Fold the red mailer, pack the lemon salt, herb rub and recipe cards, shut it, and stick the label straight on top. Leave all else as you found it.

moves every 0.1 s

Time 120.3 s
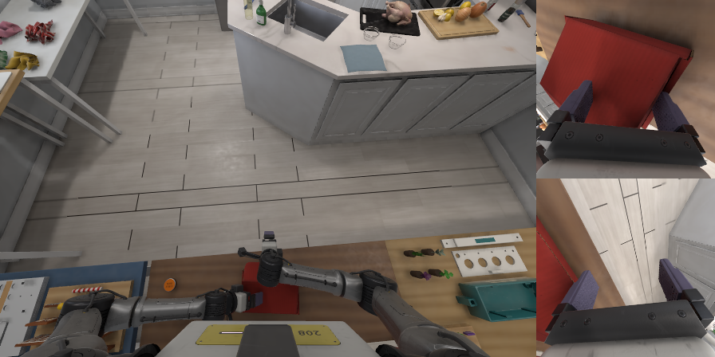C569 R500698254500591541502459591094e582656219 L483711206558582499419558502093e382639209 E500569

R499520489499503499500
R499520484498500500500
R498520480494499500500
R498520479490499500500
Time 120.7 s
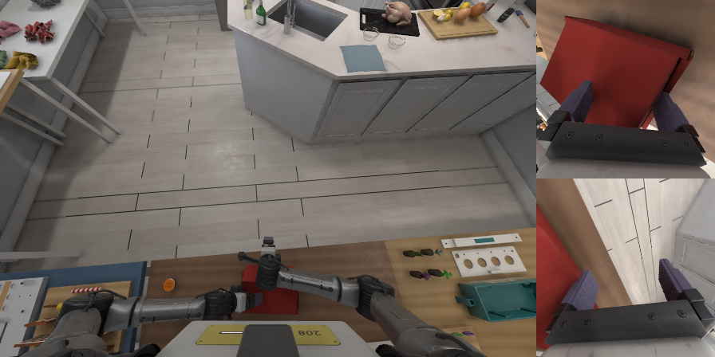C569 R500707248501593536503464593093e579657215 L483711206558581499419558502094e382639209 E500569

R499519484487500501500
R499519483484500501500
R500518481481499501500
R500516481478499500500
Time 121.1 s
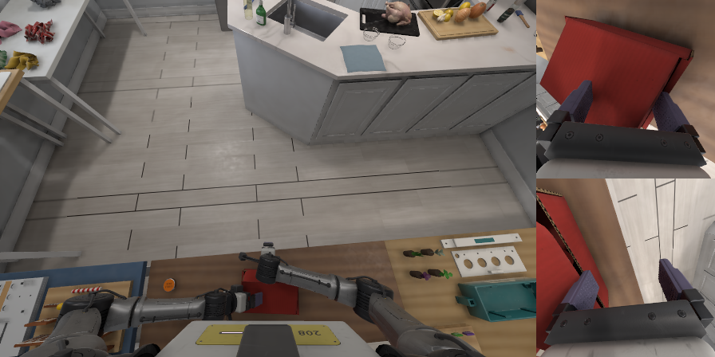C569 R500714242500599514503486599094e578657214 L483711206558581499419558502094e382639209 E500569

R500514481477500500500e495501506
R500512483478500501500e494501506
R500510485483499501500
R500507487488499500500
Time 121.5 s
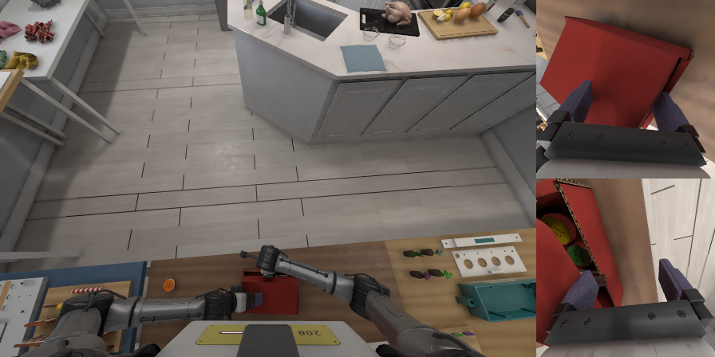C569 R500719236499599487503513599094e576657215 L483711206558581499419558502094e382639209 E500569

R500503494493499500500 L502508500500500506500
R500500502 L504510500500501512500
R501499506 L505512500500500515500
R500499506 L504512500500500514500
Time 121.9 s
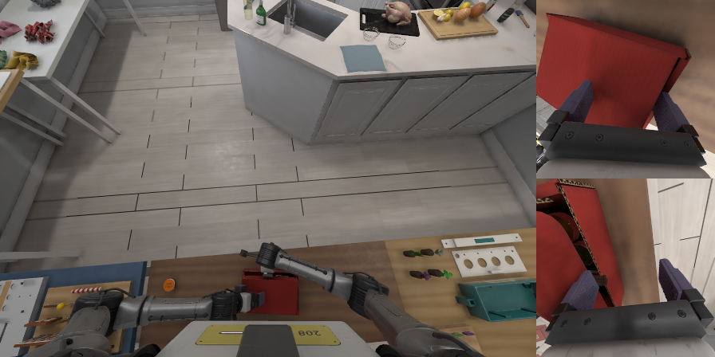C569 R500719237499599483503517599094e575657216 L484712206544590499410544503093e386642210 E500569

L503509500500500509500
R500499501
hold
hold
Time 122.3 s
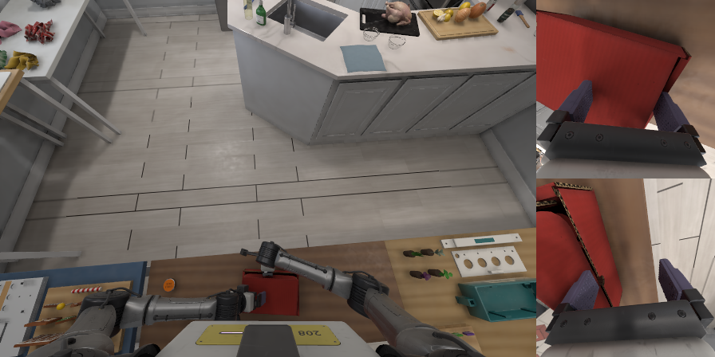C569 R500719238500599483503517599094e575657217 L484713206540592499408540503094e389644210 E500569

R503494506500500500460 L501506500500500505500
R509487512500500500460 L502508500500500510500
R524483509499500500460 L503509500500500512500
R537483501 L503509500500500512500
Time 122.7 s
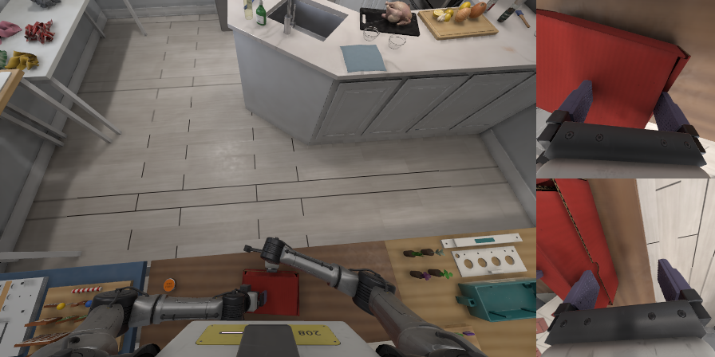C569 R506714241499598483503517598086e579656218 L485715206528596499404528503094e393646210 E500569

R545483496500500500460 L503509499500500512500
R544483494501500500460 L503509499500500511500
R540486488502500500460 L502509499500501511500
R535489480503500500460 L501508499500501511500
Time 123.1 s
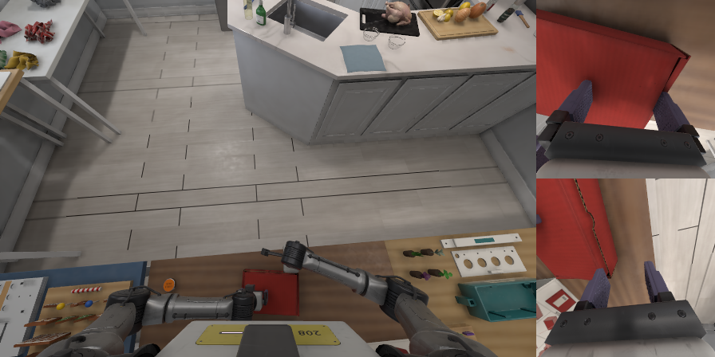C569 R523707237499599485503515599050e597651214 L485717206511599500401511503094e400650210 E500569

R529492470505500500460 L501508499500500511500
R524494463507500499460 L501507499500500510500
R520495458508500499463 L501506499500500508500
R518495459508500500500 L501506499500500507500
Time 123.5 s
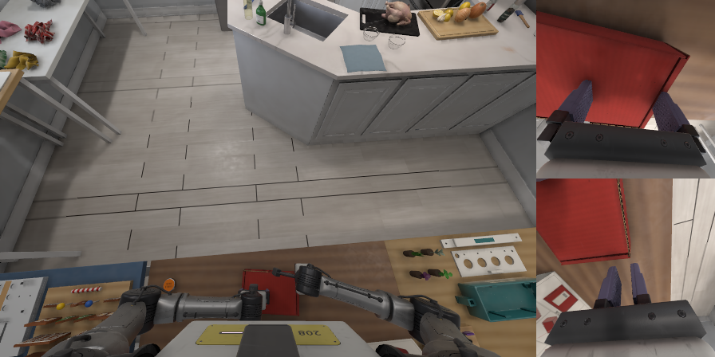C569 R533705221500600495503505600014e609645203 L485719206498600500400498503094e407653210 E500569

R514497467506500500500
R510498478504500500500
R505499490
R503500497501500500500
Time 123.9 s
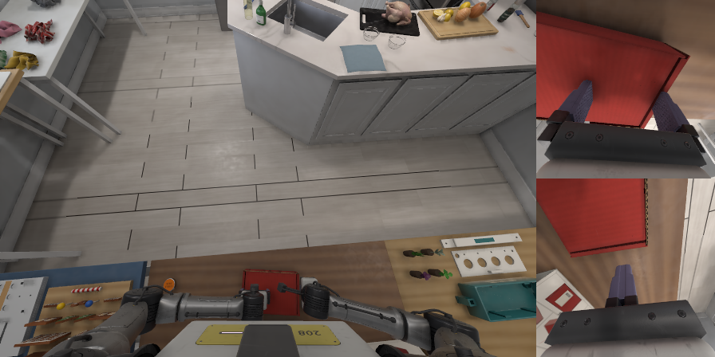C569 R536704214499600500503500600000e614640196 L486719206497600500400497503094e408653210 E500569

R501500500 L499504500
hold
L499502500500500502460
L498491499500500502460
L494478497499498503460
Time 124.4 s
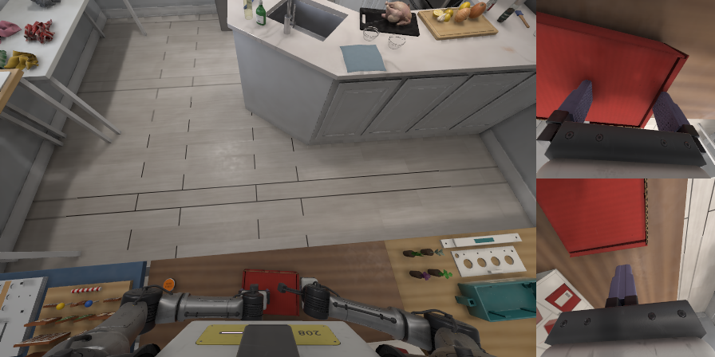C569 R536704214500600500503500600000e614640196 L485718206497600500400497503094e407653210 E500569

L477477488495489505500
L459485479491480508460
L446492472488475510460
L443495470487472510460
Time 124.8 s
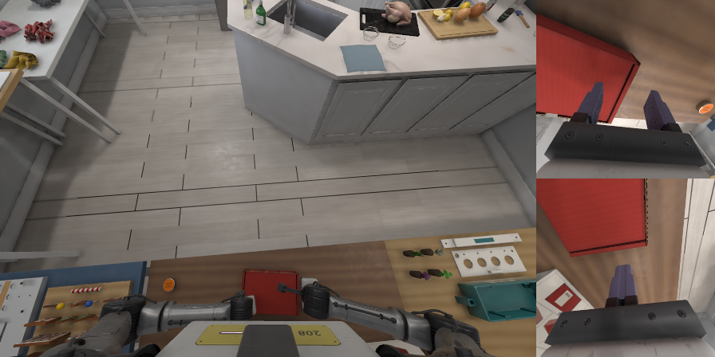C569 R536704214499600500503500600000e614640196 L471710198488598487403486480059e397648203 E500569

L443497469487471511500
L444497469487472511500
L444496469487472510500
L444496470487472510500
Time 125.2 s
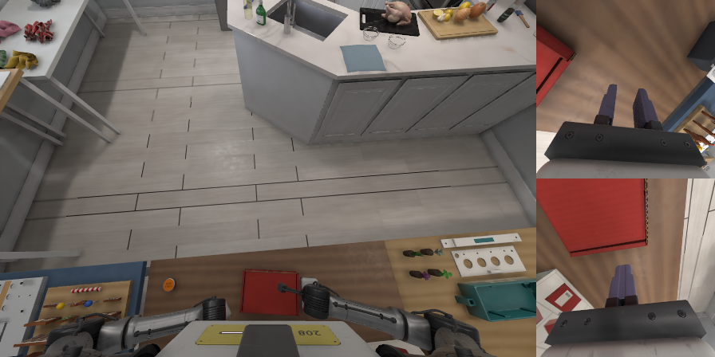C569 R536704214499600500503500600000e614640196 L448709186485592463422466448028e379635195 E500569

L444496469487472511500
L445496470487472511500
L446496470487471510500
L446496471487471510500
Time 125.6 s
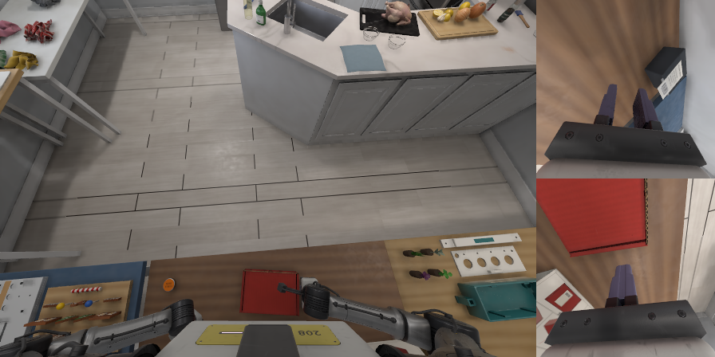C569 R536704214499600500503500600000e614640196 L425707173491581442455444430028e365619192 E500569

L446495471487472510500
L446495471487472510500
L446496471487472510500
L449496473488473510500
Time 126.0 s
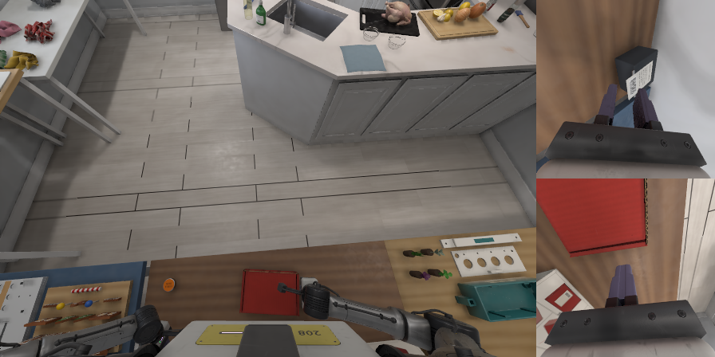C569 R536704214499600500503500600000e614640196 L402705161507568427493427432028e356604193 E500569

L460497479491478508500
L474498486494485505500
L488499493497493502500
L496499498499498501500
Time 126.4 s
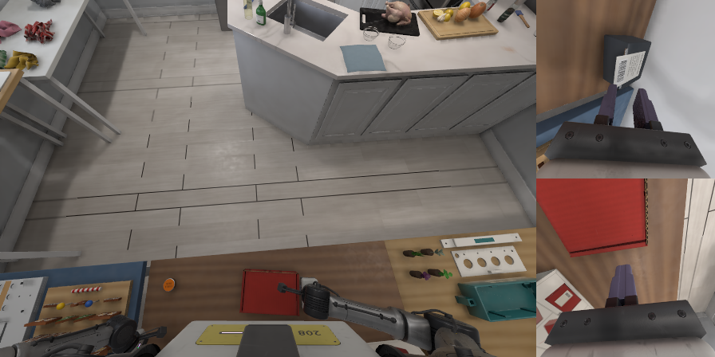C569 R536704214499600500503500600000e614640196 L390704155520562424515422440028e354598194 E500569

hold
hold
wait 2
L501500499
hold
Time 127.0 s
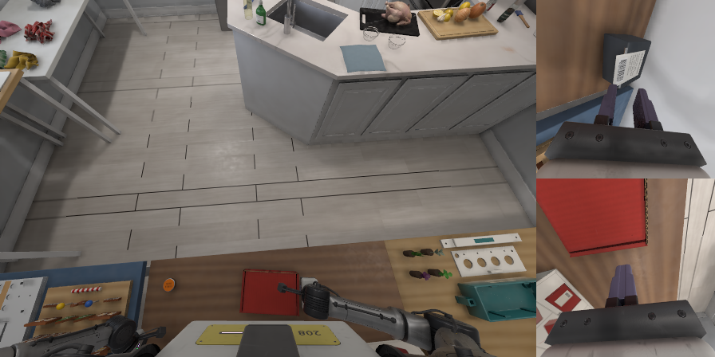C569 R536704214500600500503500600000e614640196 L389704155519562424515422440028e354598194 E500569

L501500499499500500500
hold
hold
hold
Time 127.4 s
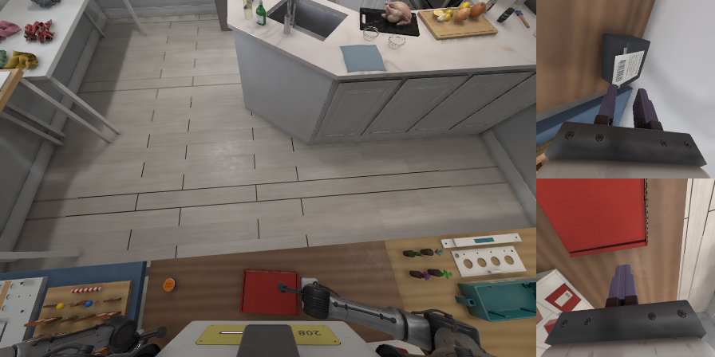C569 R536704214500600500503500600000e614640196 L390704154519561423515421441028e354599194 E500569

L500507498494500498500
L500514496486500496500
L502520495478500494500
L502523494474500493500
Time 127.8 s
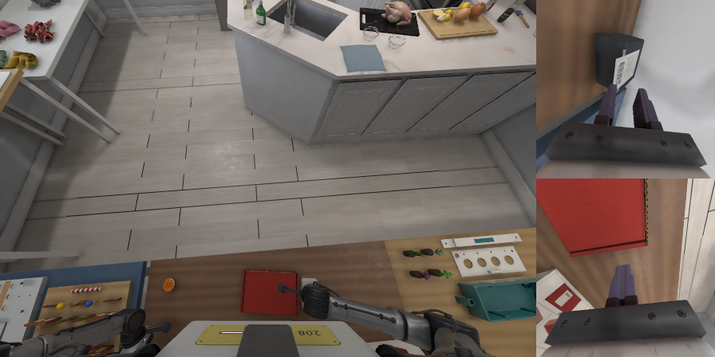C569 R536704214500600500503500600000e614640196 L390710153523541412510409460028e359609192 E500569

L502524493473500493500
L502522491474500493500
L505517484482500495500
L507511476490500498500
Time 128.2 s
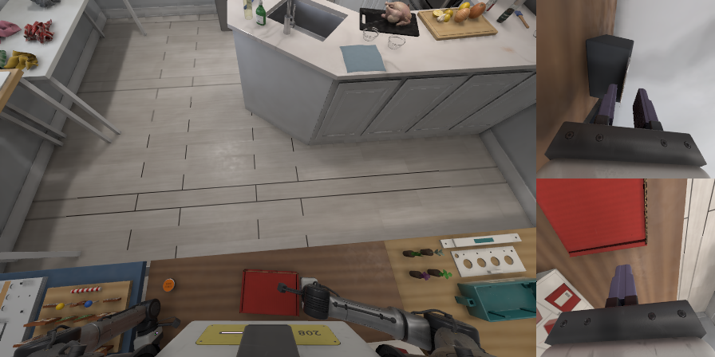C569 R536704214500600500503500600000e614640196 L392719148526511404502401490028e375631192 E500569

L505506475496501500500
L503503482499501500494
L502501492
L500500497
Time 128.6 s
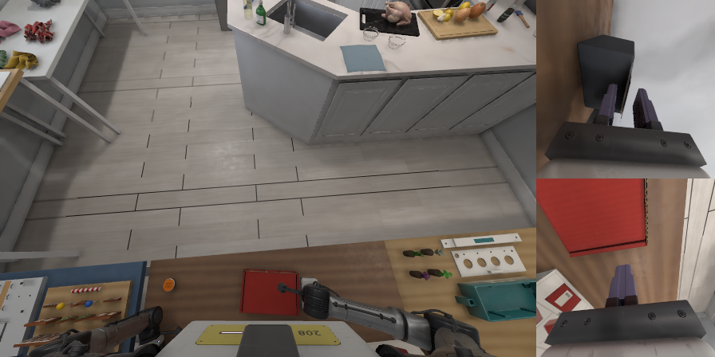C569 R536704214500600500503500600000e614640196 L393720141525509404502400492027e379634189 E500569

hold
L500500500500500500494
hold
L500500500500500500494
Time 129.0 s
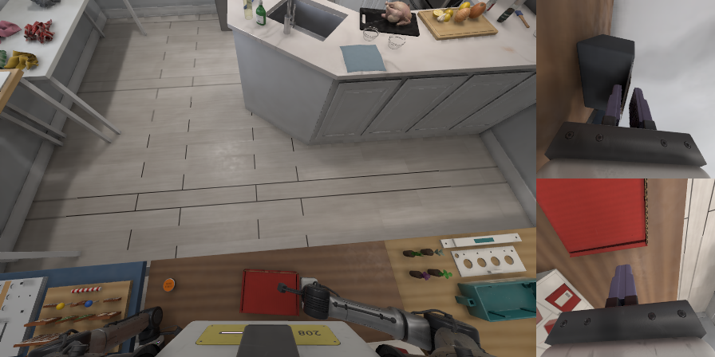C569 R536704214500600500503500600000e614640196 L393720141525509404502400492012e379634189 E500569

hold
L500500500500500500497
hold
L500500500500500500497
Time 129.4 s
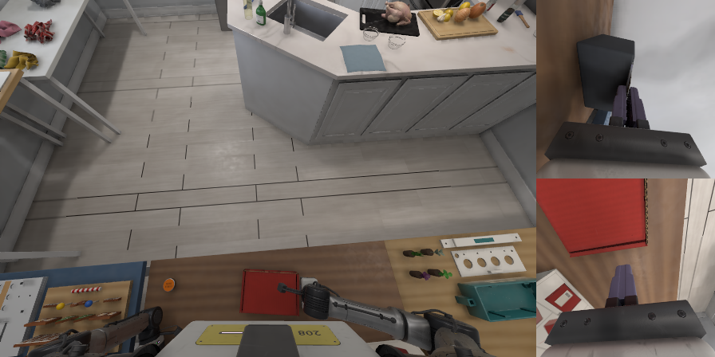C569 R536704214500600500503500600000e614640196 L393719141525509404502400492002e379634189 E500569

hold
hold
hold
L500502502
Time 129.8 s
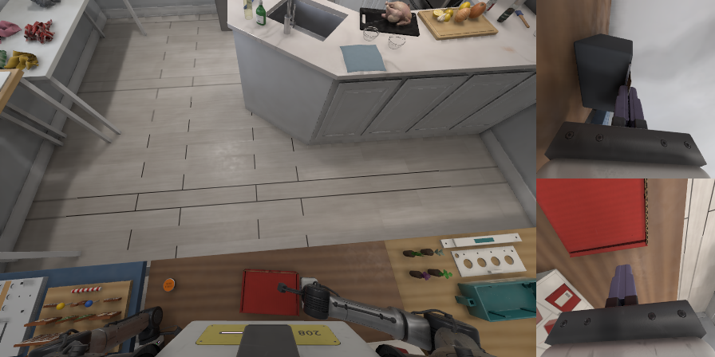C569 R536704214500600500503500600000e614640196 L393719141525507403502400493000e379634189 E500569

L499500505
L497492514
R500500501 L496483525
L504478535501501500500
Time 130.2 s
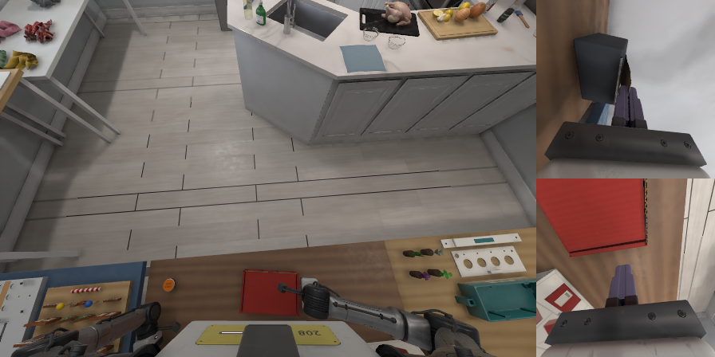C569 R536704214499600500503500600000e614640196 L392714148525509404502400492000e375630191 E500569

L517479539500502500500
L530483542500503500500
L535485543500504500500
L538486542500504500500
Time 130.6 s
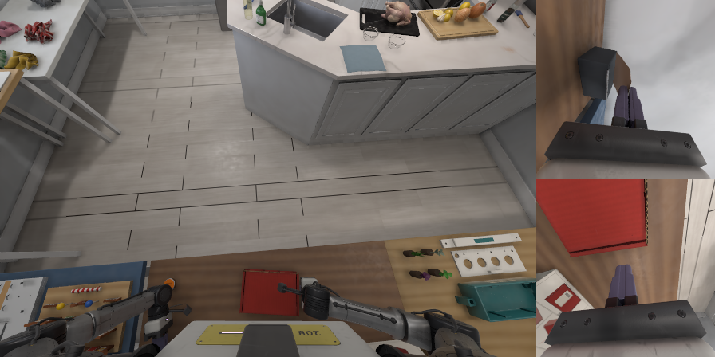C569 R536704214500600500503500600000e614640196 L404707165520510402502400491000e370626197 E500569

L539488541500503500500
L542491539500503500500
L544493535500504500500
L549497530500504499500
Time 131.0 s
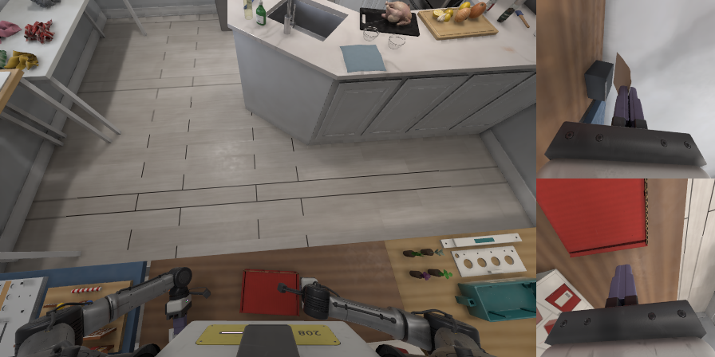C569 R536704214500600500503500600000e614640196 L421703181514510402502401490000e373630203 E500569

L551500526500503500500
L553501524500503500500
L553501523500504500500
L554502523500504500500
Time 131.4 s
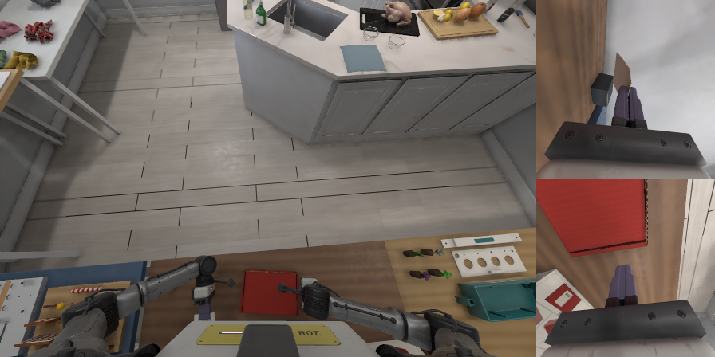C569 R536704214500600500503500600000e614640196 L443704190509510401501401490000e385641208 E500569

L554503523501504500500e537523526
L553502523501503500500e537519532
L552502525501503500500e540518531
L553502524500504500500e544515532
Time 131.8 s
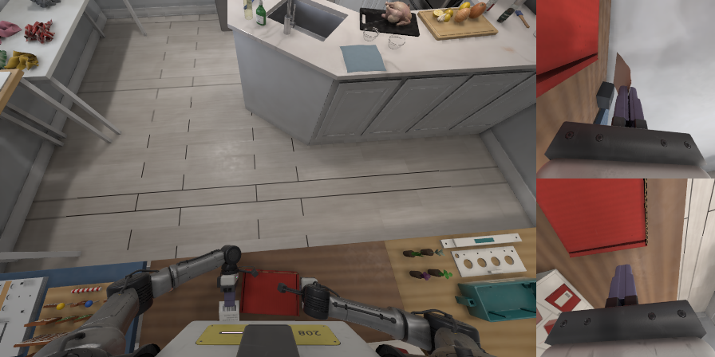C569 R536704214500600500503500600000e614640196 L466705200504511401501401489000e401650219 E500569

L554502523500504500500e547513530
L553502524501503500500e549510527
L552502523501503500500e551506530
L553501523501504500500e555503529
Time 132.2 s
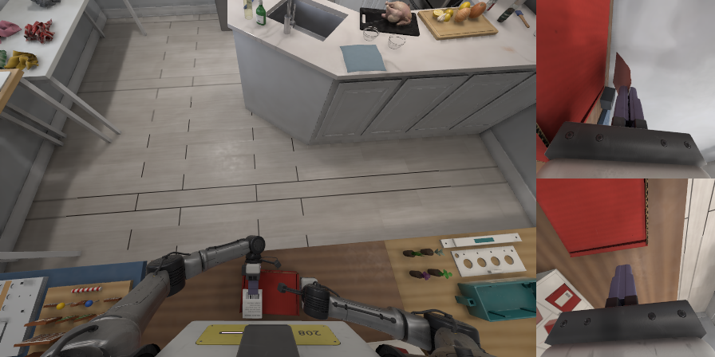C569 R536704214500600500503500600000e614640196 L488706210498512401500401488000e422654232 E500569

L551501523501504500500e556501523
L541501517
L526501511500502500500
L512501505500501500500
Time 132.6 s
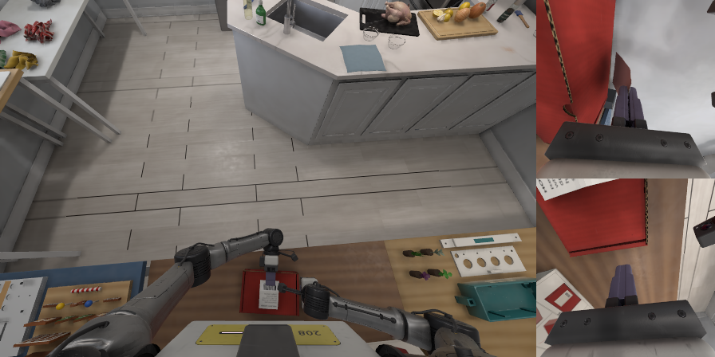C569 R536704214500600500503500600000e614640196 L503706216494512401500401488000e441654239 E500569

L504500502
hold
hold
hold
hold
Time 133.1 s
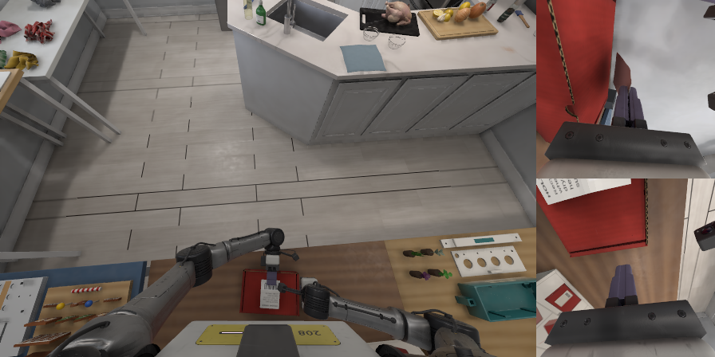C569 R536704214500600500503500600000e614640196 L503706216495512401500401488000e443654239 E500569

R488502494 L500507500
R476505488500501500500 L500513500
R462507481 L500516499
R456508478 L499515500
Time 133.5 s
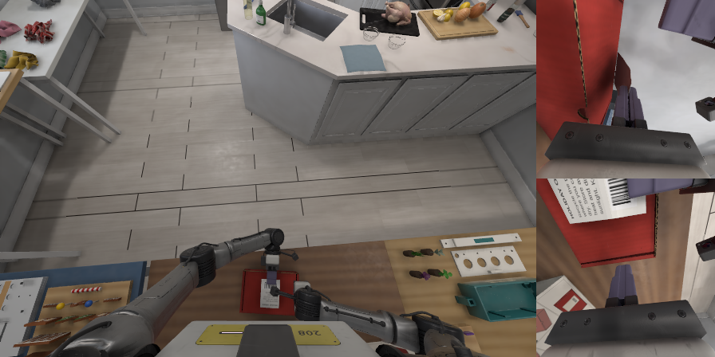C569 R527706209500600500504500600000e606645193 L503710216495512401500401488000e446654238 E500569

R452508476500501500500 L500513500
R453509476 L499510500
R456512477 L500507500
R461515480 L500504500
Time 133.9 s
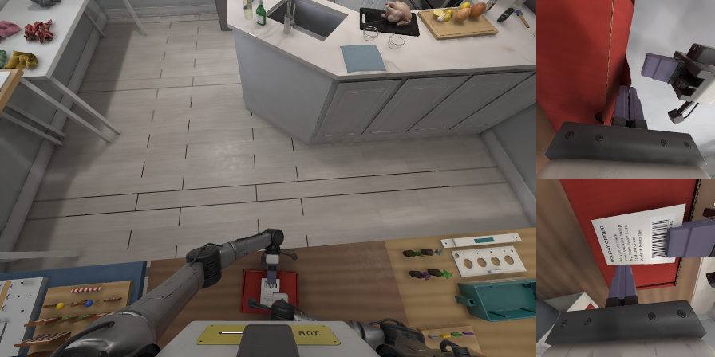C569 R508710200500600500504500600000e588653187 L503715216495512401499401488000e451654238 E500569

R476518488500501500500
R491519495
R500518500
R501514501
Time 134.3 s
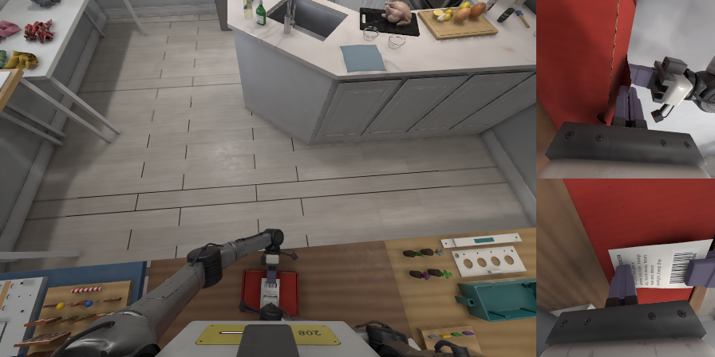C569 R502718196500600501505499600000e581654185 L503715216495512401499401488000e451654238 E500569

R500508500
hold
hold
hold
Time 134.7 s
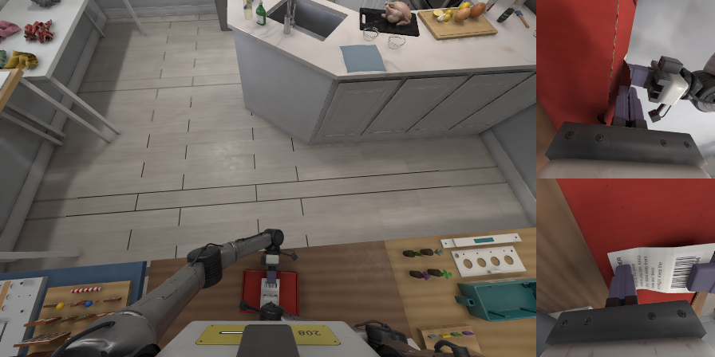C569 R502719197500600500505500600000e580654186 L503715216495512401499401488000e451654238 E500569

hold
L499500501
hold
hold
L499498501500500500513
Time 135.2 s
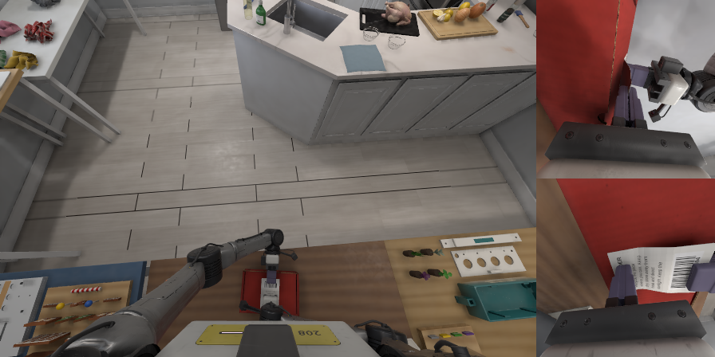C569 R502719197500600500505500600000e580655186 L503715216495512401499401488000e451654238 E500569

L499496501
L499496501
L499496503
L499498506
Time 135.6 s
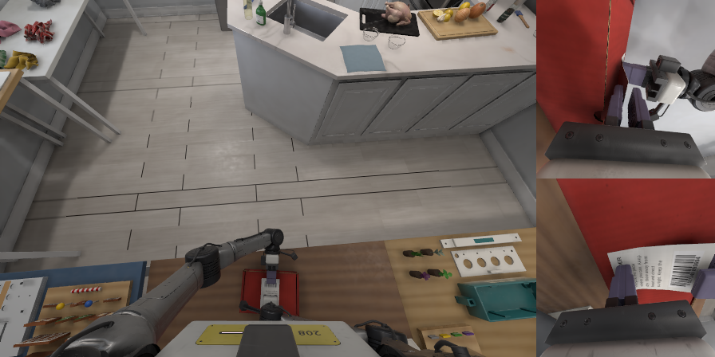C569 R502719197500600500505500600000e580654186 L503714217495512401500401488013e449654238 E500569

L500498511
L501498521
R500502500 L500497529
R500496500 L496494528
